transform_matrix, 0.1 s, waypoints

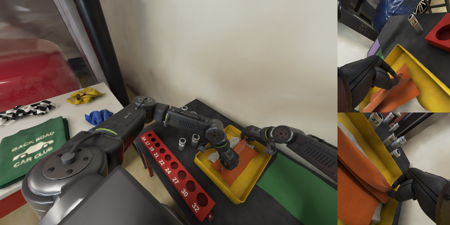R 645 -85 70, 25 -7 -97, 26 96 0, 0, tips 13 33 104, 14 47 105, 5 37 55, -9 35 48, -19 34 44. L 433 -35 74, 17 -5 -98, 26 96 -1, 0, tips 12 -34 103, 14 -45 104, 5 -38 53, -9 -36 47, -18 -35 43. Base. Head 36 44. Camera 121 48 600, 58 43 -69, 59 -81 0
right matrix: -0.930 0.265 0.254 0.645 0.256 0.964 -0.066 -0.085 -0.262 0.003 -0.965 0.070; gripper: 0.000; thumb: 0.013 0.033 0.104; index: 0.014 0.047 0.105; middle: 0.005 0.037 0.055; ring: -0.009 0.035 0.048; little: -0.019 0.034 0.044
left matrix: -0.950 0.263 0.168 0.433 0.258 0.965 -0.053 -0.035 -0.176 -0.007 -0.984 0.074; gripper: 0.000; thumb: 0.012 -0.034 0.103; index: 0.014 -0.045 0.104; middle: 0.005 -0.038 0.053; ring: -0.009 -0.036 0.047; little: -0.018 -0.035 0.043
base: 0.000 0.000 0.000
head: 0.631 0.762

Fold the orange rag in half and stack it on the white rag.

right matrix: -0.933 0.264 0.246 0.651 0.256 0.964 -0.064 -0.066 -0.254 0.004 -0.967 0.085; thumb: 0.013 0.039 0.102; index: 0.015 0.041 0.103; middle: 0.006 0.037 0.054; little: -0.018 0.034 0.044
left matrix: -0.950 0.264 0.168 0.440 0.258 0.965 -0.055 -0.011 -0.176 -0.009 -0.984 0.094; thumb: 0.014 -0.045 0.099; index: 0.016 -0.034 0.099
base: 0.001 0.001 0.000
